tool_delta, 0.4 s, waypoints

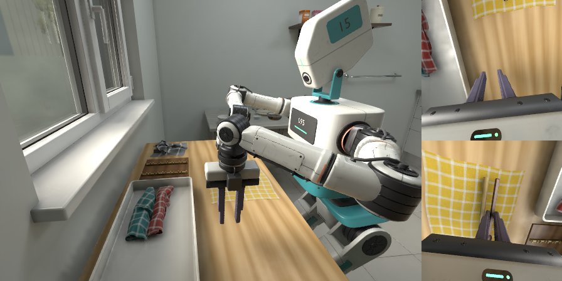R 63 447 804, -14 99 -1, -99 -14 -10, 12. L 45 409 505, -1 100 9, 100 1 9, 32. Base. Camera 485, -1 34 94, 100 1 0

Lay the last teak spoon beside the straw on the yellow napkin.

R500499509502500500497 B500500500
